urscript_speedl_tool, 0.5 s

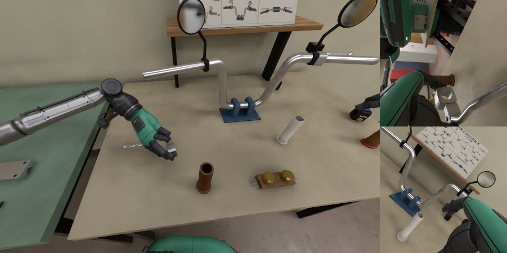R 431 241 214, -15 89 44, -28 -46 84, 93, tips 15 -7 125, 24 100 125, 6 101 125, -10 40 66, -21 39 60. L -74 374 257, 63 76 15, -31 8 95, 69, tips 16 -8 125, 24 -93 128, 6 -91 125, -10 -42 56, -22 -42 51. Base. Head 3 37. Camera 456, -1 74 67, 100 1 0

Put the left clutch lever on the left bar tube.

speedl(in_tool([0.000, 0.000, 0.000, 0.00, 0.00, 0.00]), a=5) # right
rq_move(9) # right
set_thumb([0.000, 0.000, 0.000]) # right
set_index([0.000, 0.000, 0.000]) # right
set_middle([0.000, 0.000, 0.000]) # right
set_ring([0.000, 0.000, 0.000]) # right
set_little([0.000, 0.000, 0.000]) # right
speedl(in_tool([-0.045, 0.159, -0.213, -0.03, -0.03, -0.04]), a=5) # left
rq_move(112) # left
set_thumb([0.000, 0.000, 0.000]) # left
set_index([0.000, 0.000, 0.000]) # left
set_middle([0.000, 0.000, 0.000]) # left
set_ring([0.000, 0.000, 0.000]) # left
set_little([0.000, 0.000, 0.000]) # left
set_base([0.000, 0.000, 0.000])
set_head([0.00, 0.00])
